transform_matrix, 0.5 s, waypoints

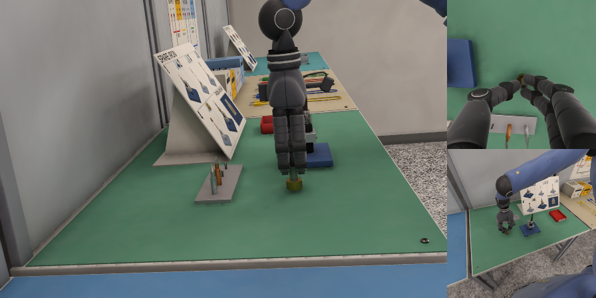R 533 167 55, -1 0 -100, -18 98 0, 1, tips 0 -14 176, 15 12 178, -15 9 178. Base. Camera 353 1046 337, 33 -91 -26, -95 -31 -11
matrix: -0.983 -0.183 -0.012 0.533 -0.183 0.983 0.001 0.167 0.012 0.003 -1.000 0.055; gripper: 0.001; thumb: 0.000 -0.014 0.176; index: 0.015 0.012 0.178; middle: -0.015 0.009 0.178
base: 0.000 0.000 0.000

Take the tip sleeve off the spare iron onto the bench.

matrix: -0.983 -0.183 -0.011 0.534 -0.183 0.983 0.003 0.167 0.010 0.005 -1.000 0.042; gripper: 0.000; thumb: 0.000 -0.011 0.176; index: 0.015 0.010 0.177; middle: -0.015 0.006 0.177
base: 0.000 0.000 0.001
